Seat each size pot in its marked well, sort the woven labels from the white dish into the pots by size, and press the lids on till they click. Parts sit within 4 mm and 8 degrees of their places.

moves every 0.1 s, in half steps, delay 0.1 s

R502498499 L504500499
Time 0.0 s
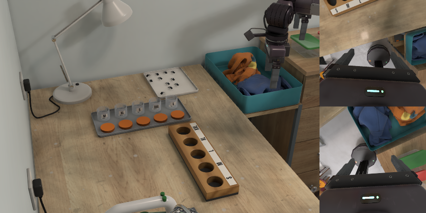C533 R639674656500600500507500600110e705609693 L591673561500600500507500600110e665613540

R502496499 L504496499
R504488499e495488497 L504486499e495492506
R504474499e496474499 L502474499e494478502
R504462499e494462500 L502464499e494466502
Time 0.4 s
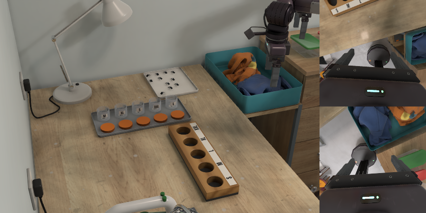C533 R639672656500600500507500600110e705608693 L591671561500600500507500600110e665612540

R502454499e494456495 L504456499e496460508
R502446499e497452490 L503448497e498460513
R501448497e497454490 L501448497e497460511
R501452497e496454495 L502452499e496460508
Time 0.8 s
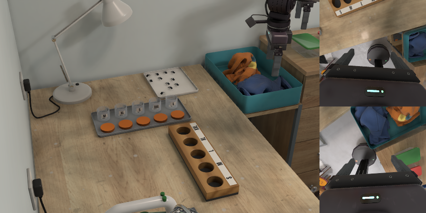C533 R639661656500600500507500600110e706599693 L591661561499600500507500600110e665603541

R502456499e495456497 L504456499e495460506
R502454499e495456497 L504454499e497460503
R504454499e495458497 L504454499e497460503
R503456497e493458498 L504456499e495460504
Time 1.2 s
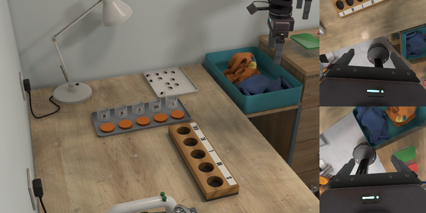C533 R639651656500600500507500600110e706588692 L591651561499600500507500600110e665593541

R503456497e495458497 L504456499e495462504
R502454499e494456495 L502456499e495460506
R502456499e495456497 L501456497e495460506
R502456499e495456497 L503456497e495460504
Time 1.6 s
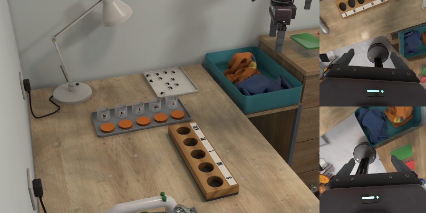C533 R639642656500600500507500600110e706579693 L591641561499600500507500600110e665583541

R504456499e495456497 L504456499e495460506
R504458499e494458500 L504458499e495460506
R503466497e492462502 L504466499e495462497
R502476499e492472502 L504478499e494472495
